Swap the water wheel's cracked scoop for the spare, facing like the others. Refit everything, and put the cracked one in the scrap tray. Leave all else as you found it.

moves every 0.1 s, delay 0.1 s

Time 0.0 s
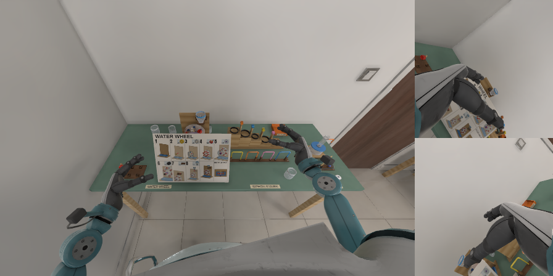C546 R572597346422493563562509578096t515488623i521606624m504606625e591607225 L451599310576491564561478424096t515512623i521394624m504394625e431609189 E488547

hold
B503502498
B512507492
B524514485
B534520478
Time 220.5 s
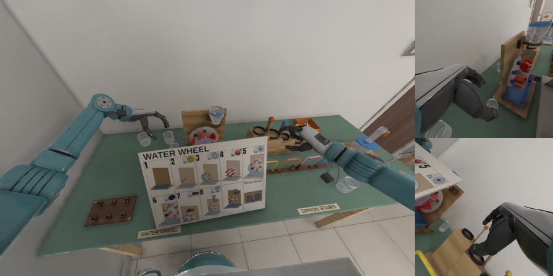C546 R580599344462571560462429560038t515510624i515583625m507544574e634567237 L451605361551583476458500409070t515496624i521411626m504411625e408574280 E494546

Re504505500 L500520500e498528501
Re504504500 L500519500e498527501
R500500500e503504500 L500518500e498526501
Re503504500 L500517500e497526501
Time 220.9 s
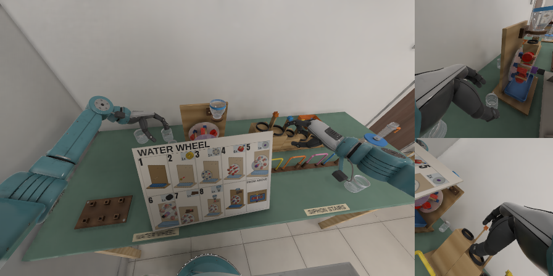C546 R581589340462571560462429560038t515510624i515583625m507544574e637559234 L452605357551583476458500409070t515496624i521411626m504411625e408577277 E494546

Re502504500 L500515500e497523501
Re501503500 L500513500e499520501
R500500500e501502500 L500510500e500515501
R500501500 L501508500e501512500
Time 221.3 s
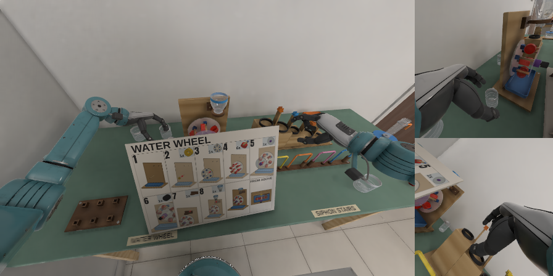C546 R581581337462571560462429560038t515510624i515583625m507544574e638553230 L452604354551583476458500409070t515496624i521411626m504411625e407579275 E494546

L500505500501500500500e501509500
R500501500 Le501506500
hold
hold
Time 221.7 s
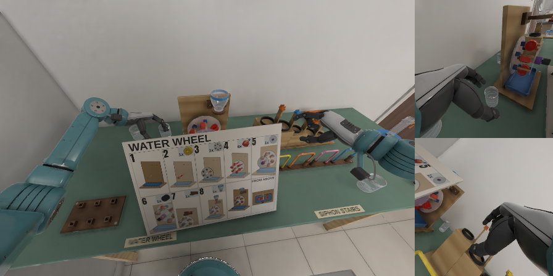C546 R581579336462571560462429560038t515510624i515583625m507544574e638551229 L452603353551583477458500409070t515496624i521411626m504411625e408581274 E494546

L500502500
L502506504
L504510508
L506512509
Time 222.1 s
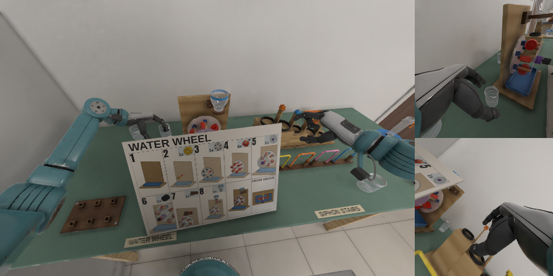C546 R581579336462571560462429560038t515510624i515583625m507544574e638551229 L453604353551583476458500409070t515496624i521411626m504411625e409581274 E494546

L506513509500500501500
L507513509
L507514508
L507515505
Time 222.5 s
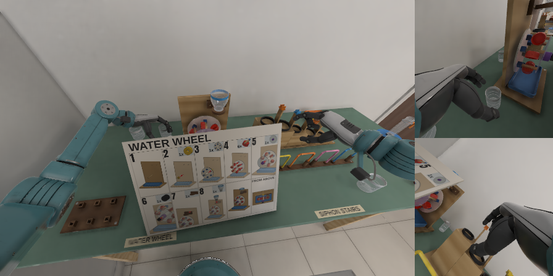C546 R581579336462571560462429560038t515510624i515583625m507544574e638551229 L455609357550583476457500410070t515496624i521411626m504411625e413580277 E494546

L507514502
L508514499
L509514497
L508513496
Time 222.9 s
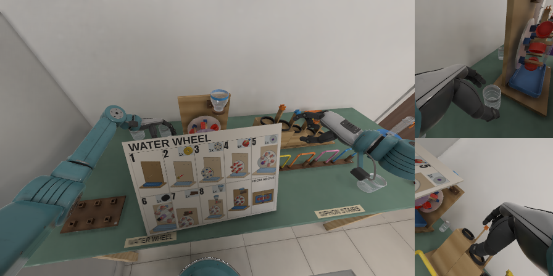C546 R581579336462571560462429560038t515510624i515583625m507544574e638551229 L459615358550583476457500410070t515496624i521411626m504411625e416581278 E494546

L506510497
L503506498
hold
hold
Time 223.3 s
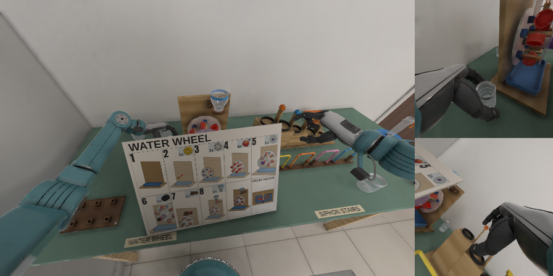C546 R581579336462571560462429560038t515510624i515583625m507544574e638551229 L461620357550583476458500409070t515496624i521411626m504411625e417584276 E494546

hold
Lt500493500i500503500m500505500
hold
Lt500494500i500503500m500505500
Lt500495500i500503500m500505500
Lt500496500i500504500m500505500
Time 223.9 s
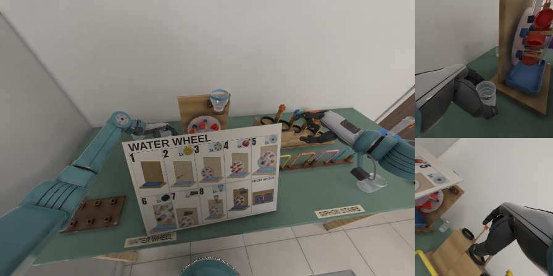C546 R581579336462571560462429560038t515510624i515583625m507544574e638551229 L461620357550583476458500409060t515490624i521414626m504416625e417584276 E494546

Lt500496500m500505500
Lt500496500i500504500m500505500
Lt500496500i500504500m500505500
Li500504500m500505500
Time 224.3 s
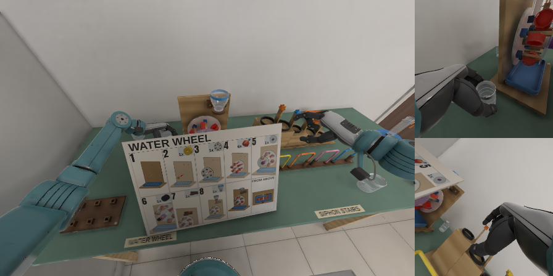C546 R581579336462571560462429560038t515510624i515583625m507544574e638551229 L461620357550583476458500409050t515485624i521418626m504422625e417584276 E494546

Lt500497500i500505500m500505500
Lt500497500i500505500m500505500
Lt500496500i500506500m500505500
Lt500501500i500506499m500500499
